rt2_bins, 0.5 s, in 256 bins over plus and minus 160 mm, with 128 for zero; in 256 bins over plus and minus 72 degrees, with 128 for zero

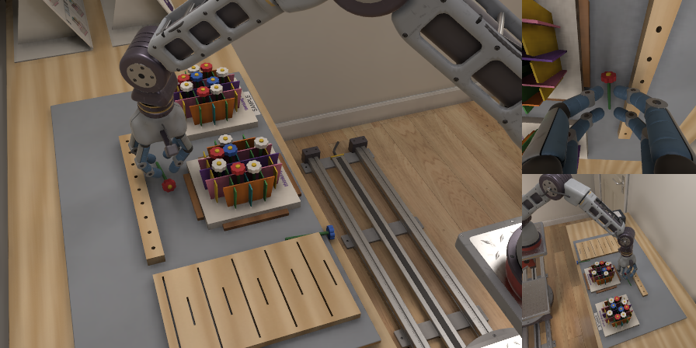R 791 -457 59, 2 -17 -99, 99 12 0, 13, tips 18 -15 147, 18 14 146, -18 14 146, -18 -15 146. Base. Camera 862 333 777, -23 -68 -70, -95 32 0

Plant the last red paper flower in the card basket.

0 128 124 107 128 128 127 229 128 128 128 128 128 128 128 128 128 128 128 128 128 128 128
